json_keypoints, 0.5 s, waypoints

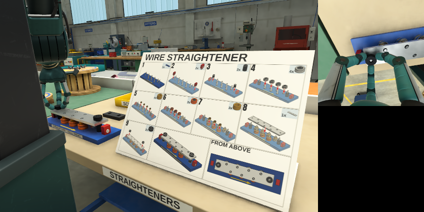R 425 306 72, -5 -2 -100, -88 -47 6, 27, tips 0 -22 153, 19 11 153, -19 11 152. Base. Camera -280 -297 295, 93 25 -28, 25 -97 -5
{"arm": {"points": [430.6, 309.3, 192.2, 445.3, 317.5, 71.1, 403.9, 295.3, 73.7], "thumb": [0.0, -21.6, 152.8], "index": [18.8, 10.8, 152.6], "middle": [-19.3, 11.1, 152.4]}, "base": [0.0, 0.0, 0.000]}

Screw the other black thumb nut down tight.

{"arm": {"points": [430.0, 303.1, 191.9, 441.5, 296.2, 71.0, 407.2, 316.1, 73.1], "thumb": [0.0, 12.0, 132.0], "index": [-18.2, -10.3, 122.4], "middle": [19.2, -10.7, 121.4]}}
